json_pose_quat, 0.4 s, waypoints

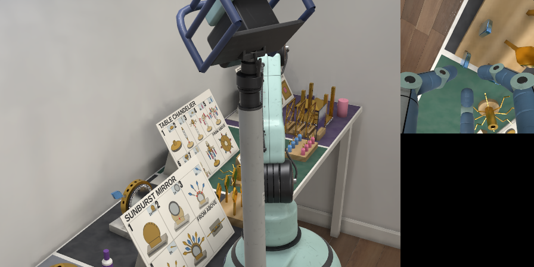R 172 -391 138, 0 1 -100, 100 1 0, 30, tips 0 -23 146, 20 12 146, -20 11 146. Base. Camera -514 1253 1153, 45 -78 -43, -87 -50 -1
{"arm": {"position": [0.172, -0.391, 0.138], "rotation": [0.005, -0.702, -0.712, -0.002], "gripper": 0.030, "thumb": [0.000, -0.023, 0.146], "index": [0.020, 0.012, 0.146], "middle": [-0.020, 0.011, 0.146]}, "base": [0.000, 0.000, 0.000]}

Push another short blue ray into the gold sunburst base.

{"arm": {"position": [0.171, -0.392, 0.132], "rotation": [0.004, -0.702, -0.712, 0.001], "thumb": [0.000, -0.024, 0.146]}}
